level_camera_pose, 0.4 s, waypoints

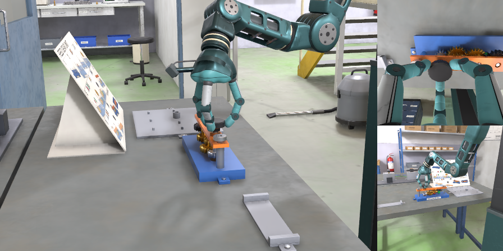R 51 317 1121, 2 100 -3, 36 2 93, 39, tips 0 -28 152, 24 14 152, -24 14 152. Camera 429, -1 28 96, 100 2 0
R513579530502600497536502593039t500500500i500500500m500500500

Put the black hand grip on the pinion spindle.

R513578530502600497536502593044t500498500i501501500m499501500
